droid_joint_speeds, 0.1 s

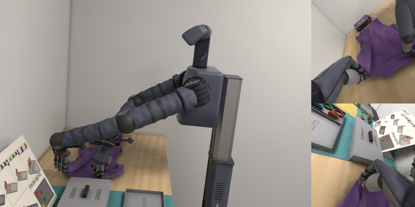R joints 61 -3 -96 72 53 -47 16, 457 189 837, 0 -9 -100, 38 92 -8, 0, tips 15 38 125, 20 52 126, 4 48 126, -13 47 122, -28 49 109. L joints 65 20 -83 29 126 -64 -94, 639 170 835, 1 -9 -100, -10 99 -9, 0, tips 14 -45 125, 19 -56 127, 4 -45 124, -13 -47 121, -28 -49 110. Torso joints 773. Base. Camera 228 1734 1536, 1 -98 -21, -100 -3 9

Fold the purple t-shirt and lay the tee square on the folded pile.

[-0.16, -0.04, 0.16, -0.13, -0.01, 0.04, -0.17, 1.00, 0.000, 0.000, 0.000, 0.000, 0.000, 0.000, 0.000, 0.000, 0.000, 0.000, 0.000, 0.000, 0.000, 0.000, 0.000, -0.03, -0.04, 0.03, -0.15, 0.02, -0.05, -0.12, 1.00, 0.000, 0.000, 0.000, 0.000, 0.000, 0.000, 0.000, 0.000, 0.000, 0.000, 0.000, 0.000, 0.000, 0.000, 0.000, 0.001, 0.000, 0.000, 0.00]
